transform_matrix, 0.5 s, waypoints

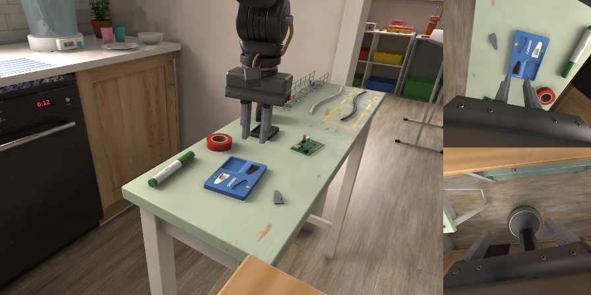R 456 17 279, 0 0 -100, 0 -100 0, 110. L 575 613 88, 0 0 -100, -100 1 0, 26. Camera 750 105 341, -38 79 -47, 89 45 2
right matrix: 1.000 0.000 0.000 0.456 0.000 -1.000 -0.001 0.017 0.000 0.001 -1.000 0.279; gripper: 0.110
left matrix: -0.010 -1.000 0.005 0.575 -1.000 0.010 0.000 0.613 0.000 -0.005 -1.000 0.088; gripper: 0.026

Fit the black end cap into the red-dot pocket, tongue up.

right matrix: 1.000 0.000 0.000 0.457 0.000 -1.000 -0.001 0.017 0.000 0.001 -1.000 0.279
left matrix: -0.010 -1.000 0.003 0.575 -1.000 0.010 0.001 0.612 -0.001 -0.003 -1.000 0.096
